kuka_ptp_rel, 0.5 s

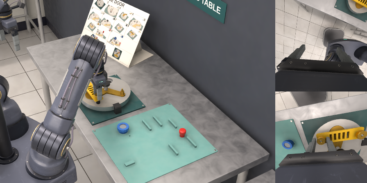R joints -27 40 8 95 -26 59 -112, 434 4 86, 0 0 -100, 33 94 0, 36. L joints -30 -28 -13 107 -26 105 13, 219 312 309, 0 0 -100, 0 -100 0, 110. Torso joints 510. Base. Camera -436 -1137 1172, 56 57 -60, 72 -70 1

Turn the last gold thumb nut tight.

R: PTP_REL {A1 7.45, A2 1.26, A3 10.66, A4 0.06, A5 -7.31, A6 2.68, A7 -39.99}
R: GRIP(26.6)
